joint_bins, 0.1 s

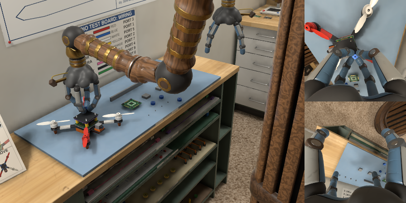R joints 71 46 -89 105 47 -101 -60, 602 -353 1061, 0 0 -100, 0 100 0, 195, tips 0 -110 179, 109 0 179, 0 109 179, -109 0 179. L joints -19 18 40 89 -11 -102 -149, 637 358 955, 0 0 -100, 61 79 0, 15, tips 0 17 179, 18 1 178, 2 -18 179, -17 -2 178. Torso joints 631. Base. Camera -449 736 1598, 73 -47 -49, -55 -83 -3

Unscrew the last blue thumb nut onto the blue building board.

128 128 128 128 128 128 128 255 128 128 128 128 128 128 128 128 128 128 128 128 123 129 135 128 126 129 166 0 128 128 128 128 128 128 128 128 128 128 128 128 128 128 128 128
